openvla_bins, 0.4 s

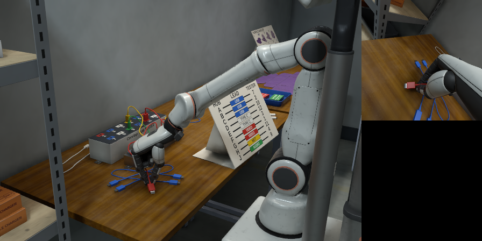R -103 198 1324, 2 94 35, -99 -4 16, 0, tips 21 59 177, 23 74 178, 9 64 89, -14 61 79, -31 59 72. Base. Camera 1560, 1 -93 -36

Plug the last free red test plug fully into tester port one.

127 128 128 128 128 128 0 128 128 128 128 128 128 128 128 128 128 128 128 128 128 128 128 128 128
